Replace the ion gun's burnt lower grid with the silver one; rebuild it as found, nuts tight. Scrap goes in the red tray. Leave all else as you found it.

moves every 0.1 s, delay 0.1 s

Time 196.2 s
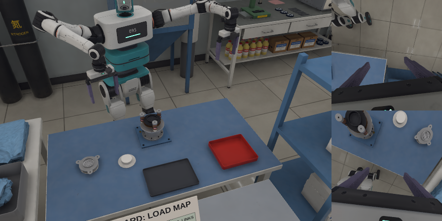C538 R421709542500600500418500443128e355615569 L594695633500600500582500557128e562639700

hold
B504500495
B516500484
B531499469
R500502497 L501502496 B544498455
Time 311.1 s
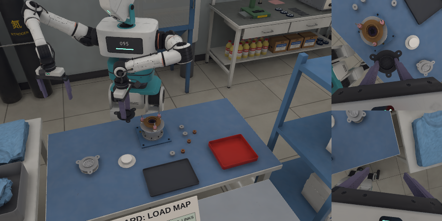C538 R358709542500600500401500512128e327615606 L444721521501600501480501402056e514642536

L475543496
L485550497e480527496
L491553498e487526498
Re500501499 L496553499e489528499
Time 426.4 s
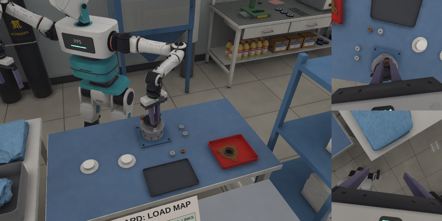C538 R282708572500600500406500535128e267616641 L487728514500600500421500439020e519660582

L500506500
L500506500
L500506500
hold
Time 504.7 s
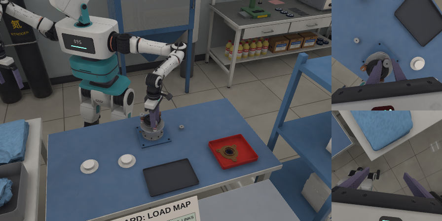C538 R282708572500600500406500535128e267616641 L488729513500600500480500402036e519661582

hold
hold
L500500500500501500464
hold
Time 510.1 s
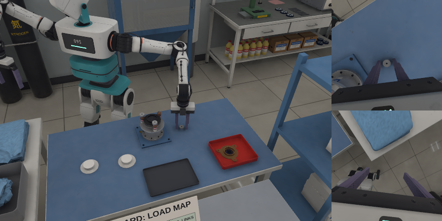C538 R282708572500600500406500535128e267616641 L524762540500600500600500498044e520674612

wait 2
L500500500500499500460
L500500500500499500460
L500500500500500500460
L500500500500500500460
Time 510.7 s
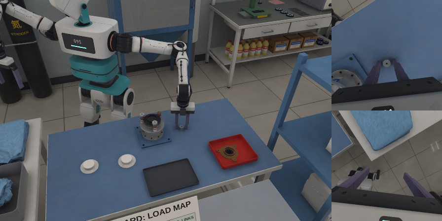C538 R282708572500600500406500535128e267616641 L525762540500600500600500499032e520674612

L500500500500500500490
L500500500500500500490
L500499500500500500490
L500492500
L500483501500497500500e499501505
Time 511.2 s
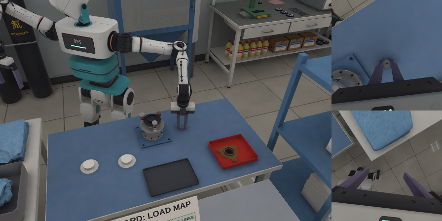C538 R282708571500600500406500535128e267616641 L525760540500600500600500499027e520674612

L499470500500480500500e499501506
L498459499500462500500e499501506
L495454500500455500500e499501505
L493453499500453500500
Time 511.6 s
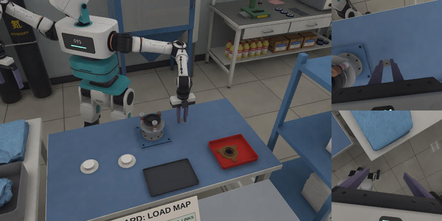C538 R282708571500600500406500535128e267616641 L523744540500600499589500545027e519674615

L489454499501452500500
L484456498501452501500e503490493
L476462497500452501500e504480494
L467469497500452500500e504475492
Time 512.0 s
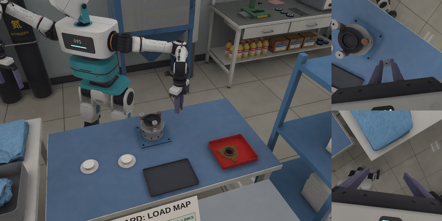C538 R282709572500600500406500535128e267616641 L516725539500600500536500593027e520669614

L459481496500452500500e503482489
L455493495500452501500e502492486
L458505495500454501500e501499484
L464512496500458501500
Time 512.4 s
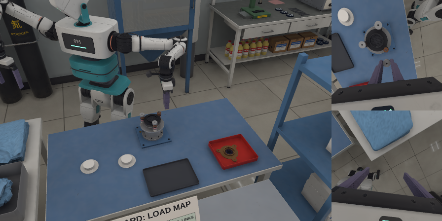C538 R282708571500600500406500535128e267616641 L498721537501600500466500594027e521664607

L479514498500474501500
L493512500500491501500
L500507500499498501500
L501503500
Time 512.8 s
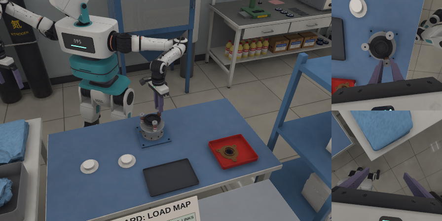C538 R282708572500600500406500535128e267616641 L492726537500600500445500584027e522664606

L500501500
hold
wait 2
L500501500
L500502500
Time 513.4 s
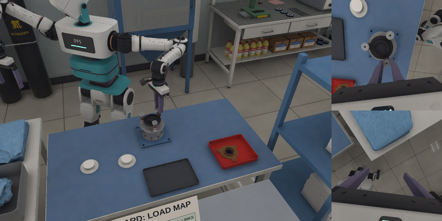C538 R282708572500600500406500535128e267616641 L492726537500600500445500584027e522664606

L501504500
L501506500
L500506500
L500504500500504500500
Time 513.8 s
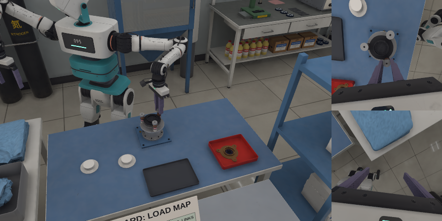C538 R282708572500600500406500535128e267616641 L492728537500600500445500584027e522663606

L500502500500523500500
L500501500500543500500e500500500
L500501500500553500500
L500501500500555500500e500500500
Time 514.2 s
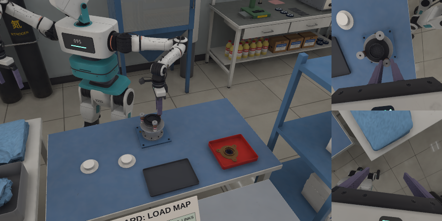C538 R282709572500600500406500535128e267616641 L492729537500600500497500600027e522663606

L500501500500555500500
L500501500500555500500e500500500
L500501500500555500500
L500501500500555500500e500501500
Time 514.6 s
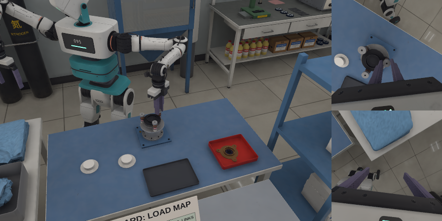C538 R282708571500600500406500535128e267616641 L492729537500600500573500569027e522663606

L501501501500555500500
L501501501500555500500
L501501501500554500500e500500501
L501501501500554500500
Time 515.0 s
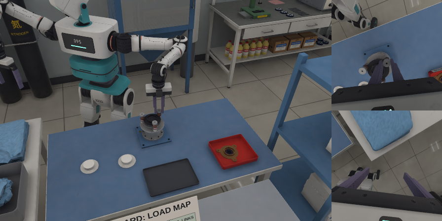C538 R282709572500600500406500535128e267616641 L492729537500600500600500492027e522662606

L501501501500555500500e500500501
L501501501500555500500
L501501501500555500500e500502502
L502501501500555500500
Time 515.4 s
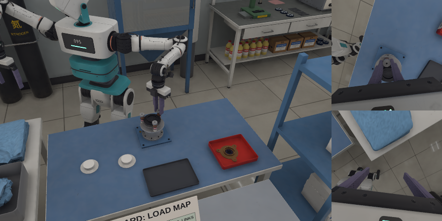C538 R282708571500600500406500535128e267616641 L492729537500600500561500421027e522662606

L502501500500555500500
L502501500500554500500e500501501
L502501500500554500500
L502501500500555500500
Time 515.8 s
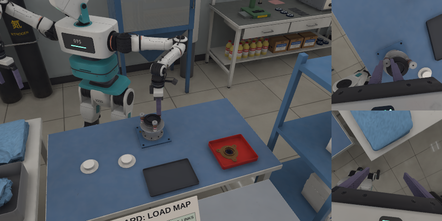C538 R282709572500600500406500535128e267616641 L492729537500600500482500402027e522662606

L502501500500555500500e500500501
L502501500500555500500
L502501500500555500500
L502501499500554500500e500501500
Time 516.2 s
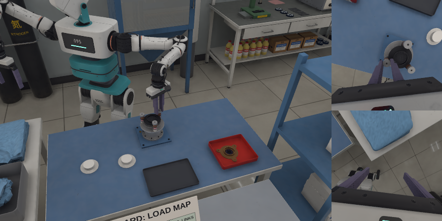C538 R282709572500600500406500535128e267616641 L492729537500600500415500448027e522661606

L502501499500554500500
L501501499499551500500
L501501499499532500500
L501501499500511500500
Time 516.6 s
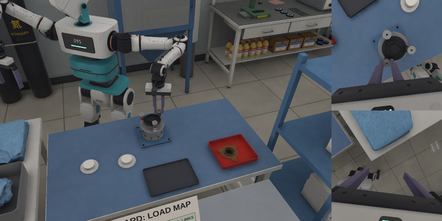C538 R282709572500600500406500535128e267616641 L492729537500600500401500513027e522661606

hold
hold
L501501499500499500510
hold
hold
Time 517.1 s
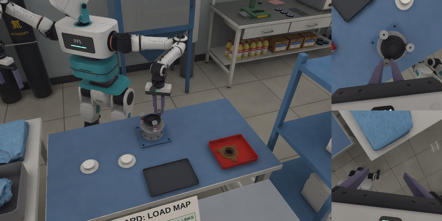C538 R282708572500600500406500535128e267616641 L492729537500600500401500515037e522661606

L500500500500500500500
L500500500500488500500e500504501
L500500500500465500500
L500500499500450500500
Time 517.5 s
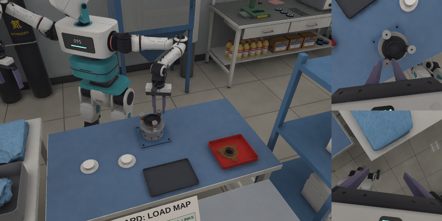C538 R282708572500600500406500535128e267616641 L493729537500600500400500490037e522662606

L499500500500446500500e500501500
L499499500500445500500
L500499500500445500500e500502501
L500500500500445500500
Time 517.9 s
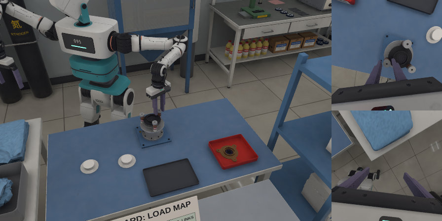C538 R282708572500600500406500535128e267616641 L492729537500600500440500420037e522662606

L500501500500445500500e500502501
L500500500500446500500
L500500500500446500500
L500500500500445500500e500500500
